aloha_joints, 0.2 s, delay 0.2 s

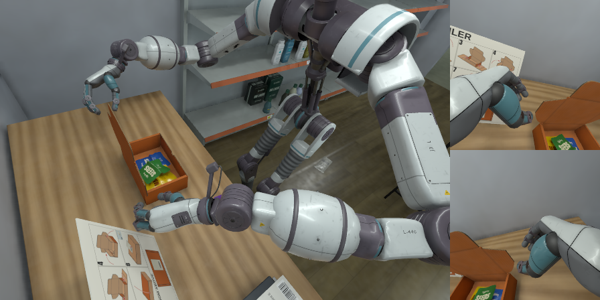R joints 32 43 -5 103 73 -53 35, 723 -300 959, 11 78 -62, 99 -16 -2, 40, tips 21 28 153, 30 88 154, 6 88 154. L joints 66 61 -64 110 50 -26 85, 719 156 960, 11 -78 -62, -99 -16 2, 39, tips 21 -28 153, 30 -88 154, 5 -88 154. Torso joints 502. Base. Camera 804 499 1562, -46 -51 -73, -83 54 14
[1.158, 1.065, -1.124, 1.928, 0.869, -0.453, 1.480, 0.33, 0.021, -0.028, 0.153, 0.030, -0.088, 0.154, 0.005, -0.088, 0.154, 0.554, 0.753, -0.086, 1.790, 1.271, -0.932, 0.617, 0.33, 0.021, 0.028, 0.153, 0.030, 0.088, 0.154, 0.006, 0.088, 0.154, 0.502, 0.000, 0.000, 0.000]

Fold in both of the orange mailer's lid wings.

[1.124, 0.997, -1.080, 1.944, 0.769, -0.525, 1.560, 0.25, 0.021, -0.033, 0.153, 0.030, -0.083, 0.154, 0.005, -0.082, 0.154, 0.571, 0.721, -0.128, 1.830, 1.198, -0.932, 0.682, 0.25, 0.021, 0.033, 0.153, 0.030, 0.083, 0.154, 0.006, 0.082, 0.154, 0.502, 0.000, 0.000, 0.000]
